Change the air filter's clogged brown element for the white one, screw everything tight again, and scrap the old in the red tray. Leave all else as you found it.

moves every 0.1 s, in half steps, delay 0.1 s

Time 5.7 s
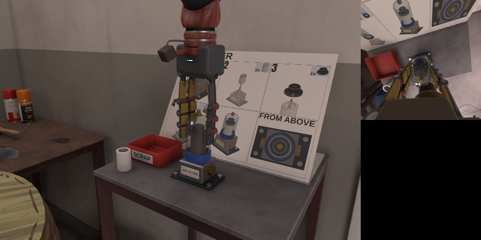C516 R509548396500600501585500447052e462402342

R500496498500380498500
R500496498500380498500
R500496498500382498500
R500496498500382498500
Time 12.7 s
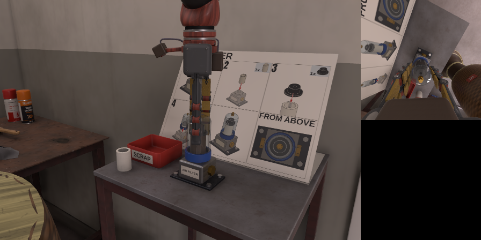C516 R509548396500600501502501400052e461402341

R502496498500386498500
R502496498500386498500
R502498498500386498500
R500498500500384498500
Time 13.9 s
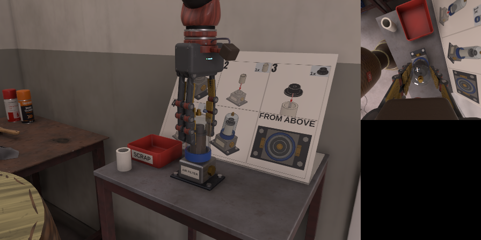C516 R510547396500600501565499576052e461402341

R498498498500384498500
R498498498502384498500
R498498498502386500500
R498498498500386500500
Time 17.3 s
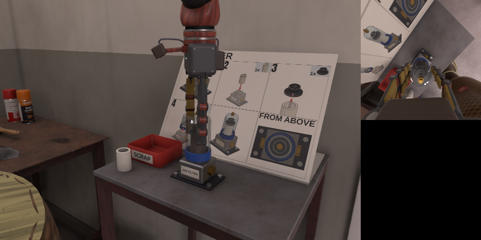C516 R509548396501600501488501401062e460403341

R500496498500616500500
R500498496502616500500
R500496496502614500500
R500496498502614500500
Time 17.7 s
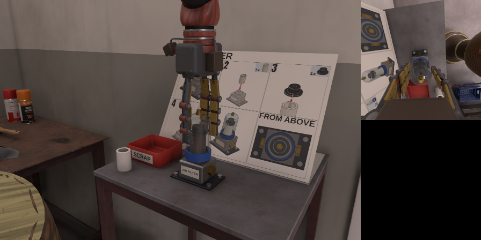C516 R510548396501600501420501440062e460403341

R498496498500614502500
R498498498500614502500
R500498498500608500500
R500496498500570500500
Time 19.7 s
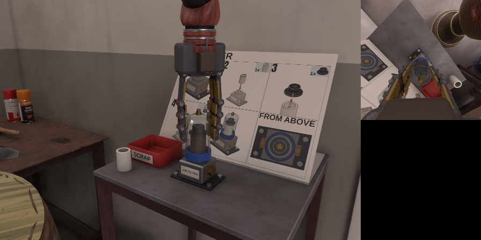C516 R509547396500600501417501445052e460403341

R500496498500384498500
R500496498500384500500
R500496498500386500500
R500496498500386500500
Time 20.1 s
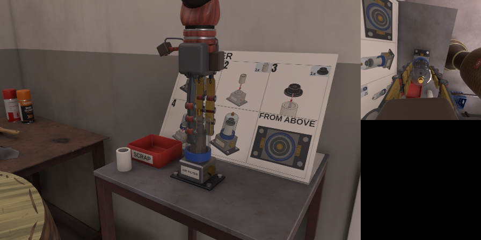C516 R509547396500600501473501404052e460403341

R500496498500386500500
R500496498500386498500
R500496498500386498500
R500496498500384498500
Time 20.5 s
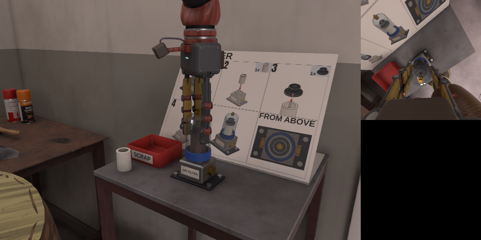C516 R509547396500600501550501413052e460403341

R500496498500384500500
R500496498500386498500
R500496498500386498500
R500496498500386498500
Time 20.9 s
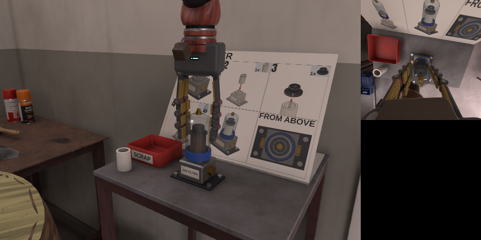C516 R509547396500600501597500476052e460403341

R500496498500384498500
R500496498500384498500
R500496498500386498500
R500496498500386498500
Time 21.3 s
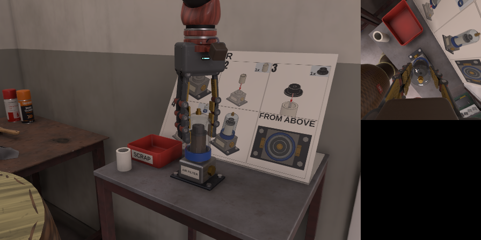C516 R509547396500600501585500553052e460403341

R500496498500386498500
R500496496500386498500
R500496496502386498500
R500498496502384498500
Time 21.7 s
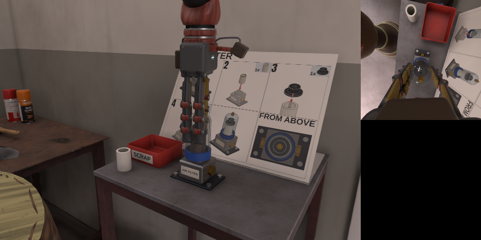C516 R509547396500600500521500598052e460403341

R500498498502384498500
R500498498502392500500
R500498498500430500500
hold
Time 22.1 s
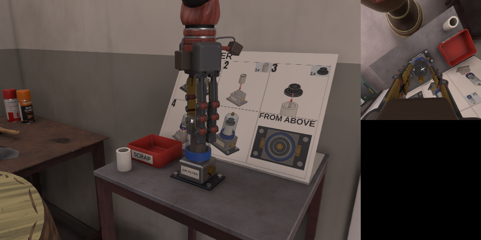C516 R509547396500600500447500585052e460403341

R500498498502496500500
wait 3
R500498498502502500510
hold
R500498498502508500500
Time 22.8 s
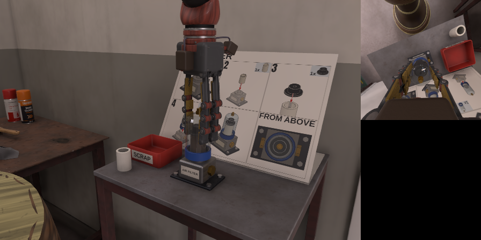C516 R509547396500600500443500582052e460403341

R500498496502518500500
R498496496500554500500
R498496496500590500500
R500496498500610500500
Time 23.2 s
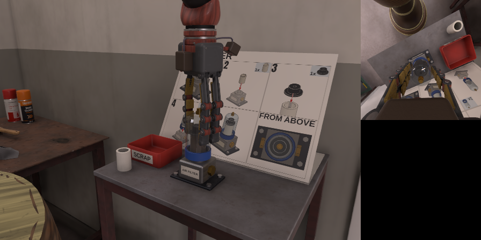C516 R509547396500600501466500594062e460403341

R500496496500614500500
R500496496500614500500
R500498496502614500500
R500498498502614500500
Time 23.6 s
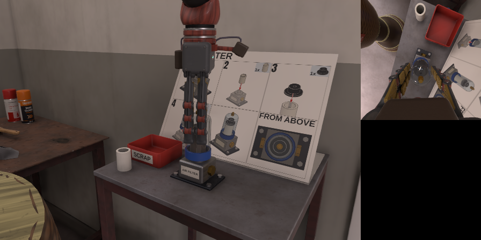C516 R509547396501600501552499586062e460403340

R500496498500616500500
R500496498500616500500
R498496498500614500500
R498498496500614500500
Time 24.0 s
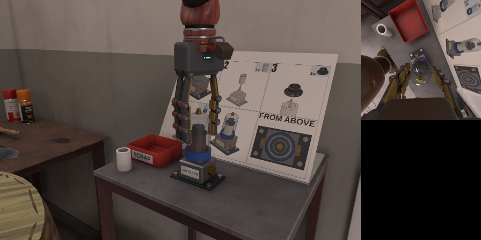C516 R509547396501600501598499522062e460403340

R500496496500614500500
R500496496502614500500
R500496498502614500500
R500498498502614502500
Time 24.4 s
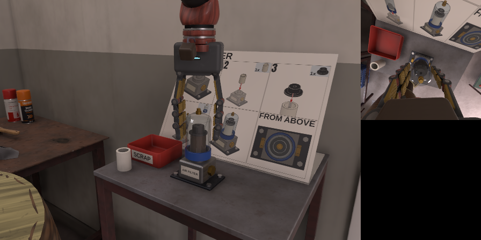C516 R509547396501600501589499454062e460403340

R500498498500616502500
R500496496500616500500
R498496496500614500500
R498496496502614500500
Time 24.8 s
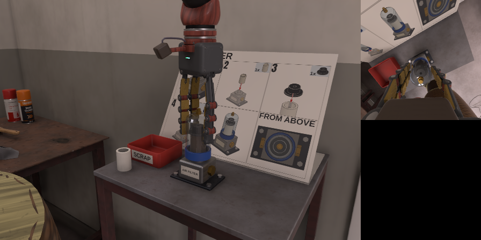C516 R510547396501600500527500404062e460403340

R500496498502614500500
R500496498500614500500
R500498498500614502500
R500498498500614500500
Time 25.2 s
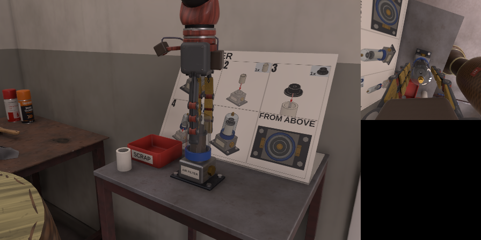C516 R509547396500600500442501419062e460403341

R500496496502614500500
R498496496502614500500
R498496496502616500500
R500498498500616500500
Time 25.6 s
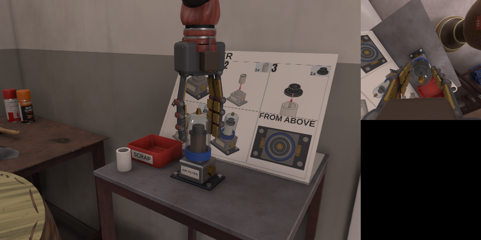C516 R509547396501600501403501476062e460403340

R500496498500608500500
R500498498500570500500
hold
hold
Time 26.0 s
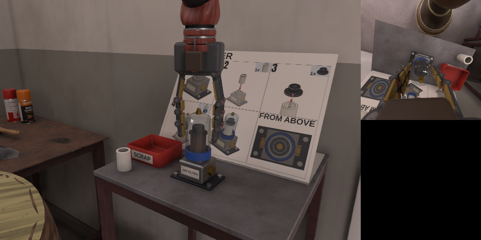C516 R509547396501600501407500536062e460403340

hold
R498496498500500500480
R498496498500498500500
hold
R500496496502496500500
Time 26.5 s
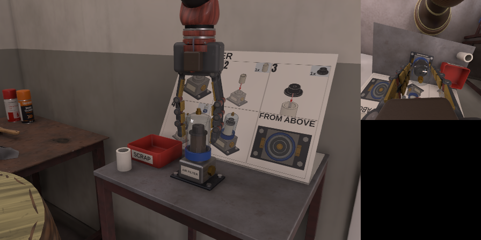C516 R509547396501600500407501536062e460403341

R500496496502492500500
R500496496500482500500
R500496496500446500500
R500496496500408500500
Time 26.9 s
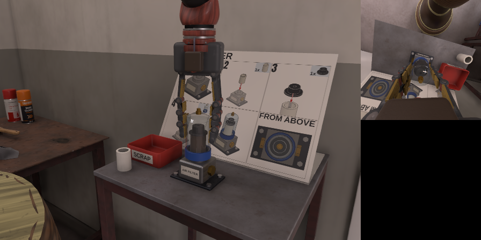C516 R509547396501600501404500527053e460403340

R500496496500386500500
R500496496500382500500
R500496498500382500500
R500496498500382498500
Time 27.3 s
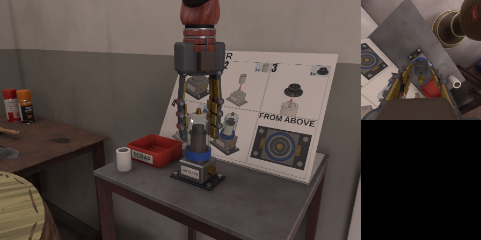C516 R509547396500600501413501451052e460403340

R500496498500382498500
R500496498500382498500
R500496498500382498500
R500496498500384498500
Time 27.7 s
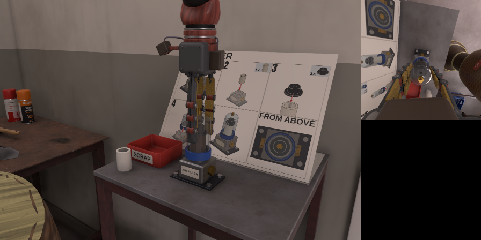C516 R509547396500600501477501403052e460403340

R500496498500384498500
R500496498500382498500
R500496498500382498500
R500496498500382498500
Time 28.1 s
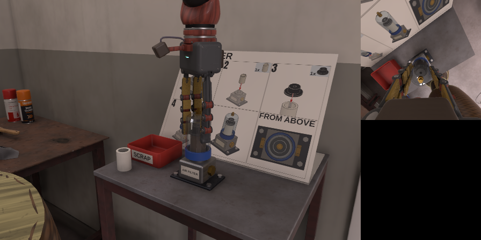C516 R509547396500600501555501417052e460403340

R500496498500382498500
R500496498500382498500
R500494498500382498500
R500492498500382498500
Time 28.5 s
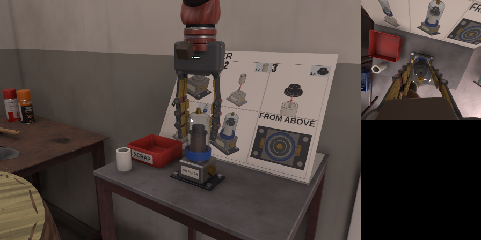C516 R509547396500600501600500495052e460403340

R498492498500384498500
R500492498500392500500
R500494496500428500500
hold
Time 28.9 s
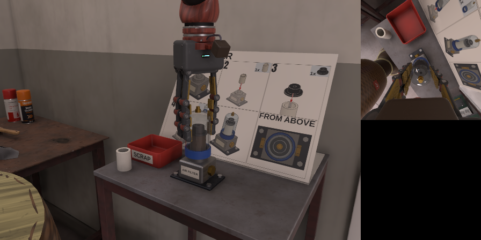C516 R509546396501600501581499558052e459403340

hold
R498496498500500500500
hold
R500486498500508500500
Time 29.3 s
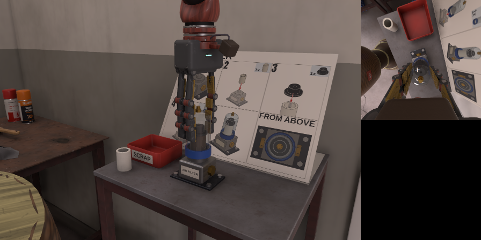C516 R509546396501600501578499563052e459403340

R500466496502524500500
R500434496502536500500
R500404496500542500500
R511400489500542502500
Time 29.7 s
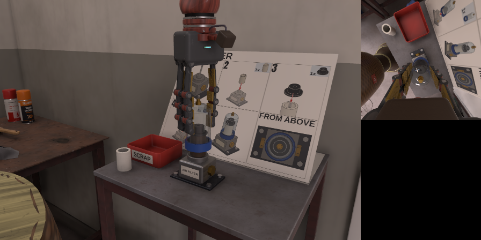C516 R509535396501600501590498545052e454398334

R532422476500542502500
R557464458498542502500
R581502447498542500500
R582538442498540500500
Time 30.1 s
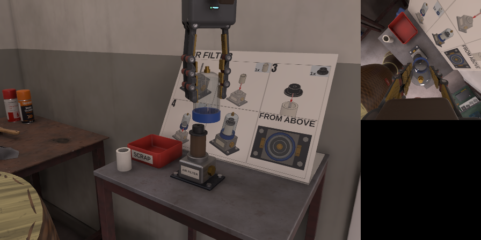C516 R517525390500600501598500520052e456397330

R573566447500540500500
R553588456500542498500
R538602469500542496500
R521602481500540496500
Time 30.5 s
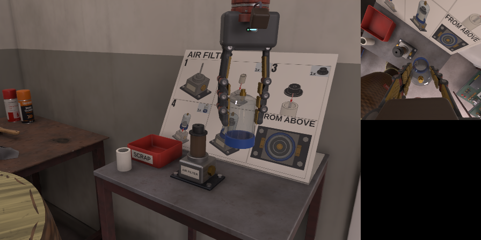C516 R531540381499600501600501491052e468403334

R509592489500540498500
R502570496500540498500
R498546498500542498500
R498528498502542498500
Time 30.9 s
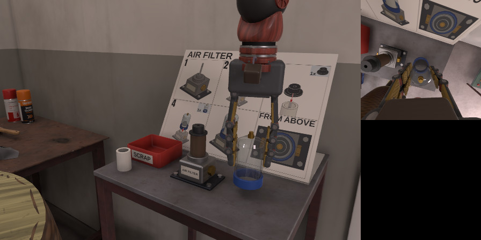C516 R533557380500600500593500463052e476410339

R498516498502540500500
R500508496502532500500
R500502498
hold
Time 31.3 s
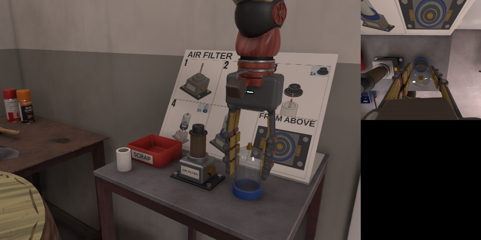C516 R533560380501600501581500441052e477411339

R498502498500500500500
hold
hold
R500496498
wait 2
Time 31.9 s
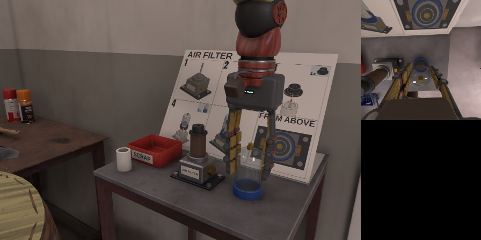C516 R534560380501600501580500441052e477412339

hold
hold
R498498496500500500512
hold
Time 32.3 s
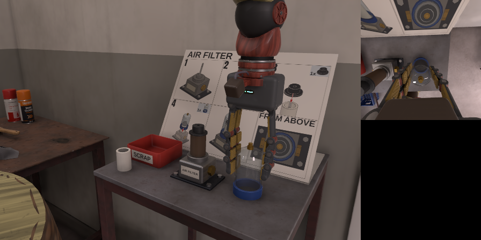C516 R533560380501600501580500441052e477411339

hold
hold
hold
R500496498
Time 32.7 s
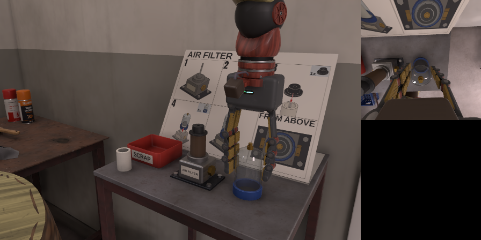C516 R533560380501600501580500441064e477412339

R500490498500504500500
R498476498500520500500
R498456498500534500500
R498424498500540500500
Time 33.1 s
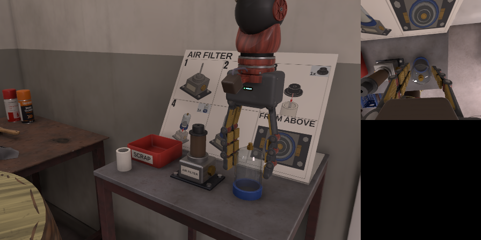C516 R533555380501600501570500429064e475410338

R498402498500542500500
R490400503502542500500
R475416514500542502500
R446442534500542502500
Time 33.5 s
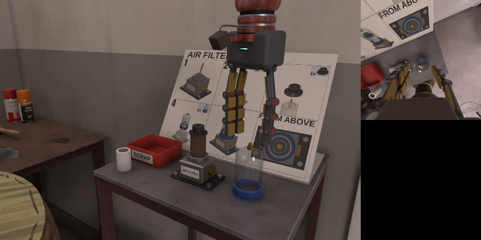C516 R531538381501600501550501413064e465402332

R425464551500542502500
R410486560500542500500
R413500556500542502500
R433518541500540502500
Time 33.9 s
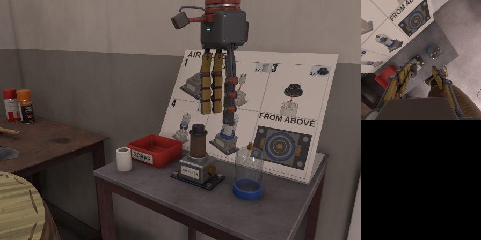C516 R515534392501600501522500402064e457399334

R460530525500540502500
R483534509502542502500
R494526500502542502500
R498516496502542500500
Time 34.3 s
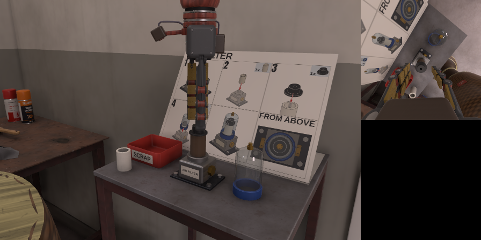C516 R510541396501600500493501400064e457401338

R498510496502536500500
R498504498502522500500
hold
R500496498500500500500
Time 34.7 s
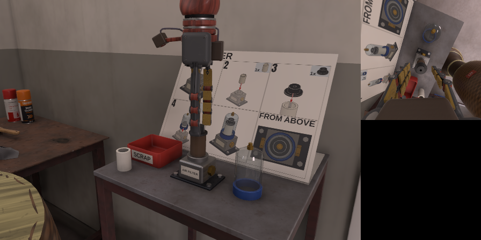C516 R509543396501600501476501403064e458401338

hold
R500496498500500500460
R500496496500500500460
R500496496500500500460
hold
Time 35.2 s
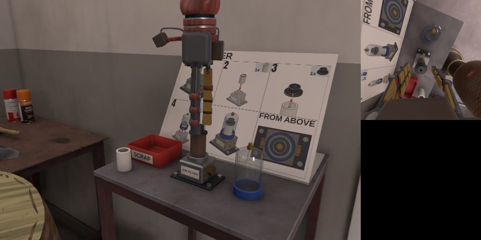C516 R509542396501600501476501403063e458401338

hold
R500498498500500500460
R498498498500500500466
hold
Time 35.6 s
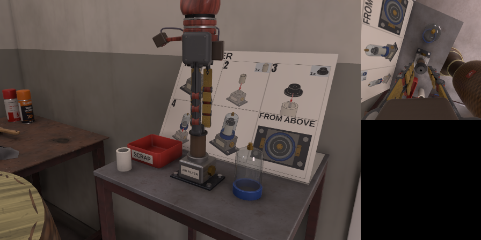C516 R509543396501600500476501403028e458402338

hold
R500496498
hold
hold
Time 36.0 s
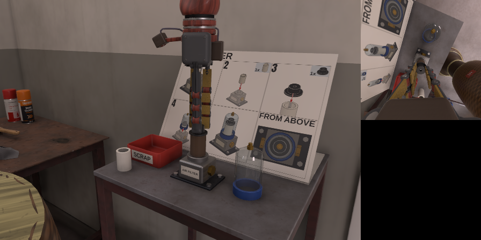C516 R509543396501600500476500403024e458402338

R500496498502498500500
R500496498502468500500
R500496498500424500500
R500496498500394500500
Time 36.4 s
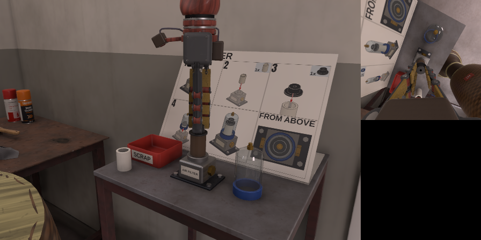C516 R509543396501600501509500400024e458402338

R500496498500386500500
R500496498500386500500
R500496498500386500500
R500496498500384500500
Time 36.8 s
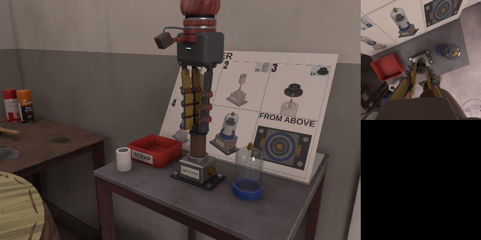C516 R509543396500600501571500429024e458402338

R500496498500384500500
R500496498500386500500
R500496498500386500500
R498496498500386500500
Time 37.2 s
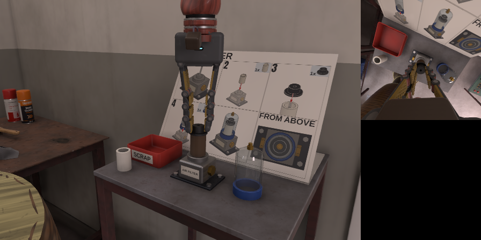C516 R509543396500600501600500502024e458402338

R498496498500384498500
R498496498500384498500
R498496498500384500500
R498496498500386500500
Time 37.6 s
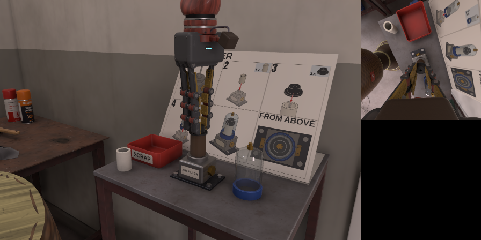C516 R509543396500600501568499574024e458402338

R498494498500386500500
R498494496500386500500
R500494496500384500500
R500494496500384500500
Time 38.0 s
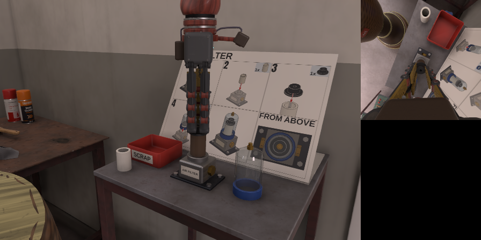C516 R509542396500600501484499599024e458402338

R500494496500386500500
R500494496500418500500
R500494496500460500500
hold
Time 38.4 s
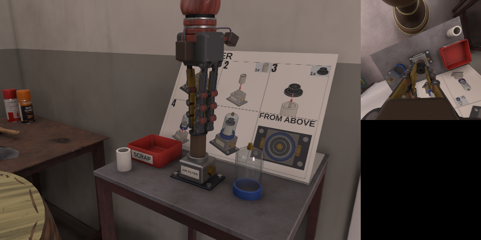C516 R509542396500600501441500580024e458402338

hold
R500494496500502500510
R500494496500504500509
R500494496500508500500
R500494496500518500500
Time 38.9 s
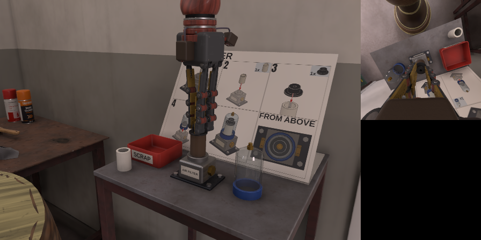C516 R509542396500600501443500582024e458401338

R500496496500554500500
R498498498500592500500
R498498498500614500500
R500498498500618500500
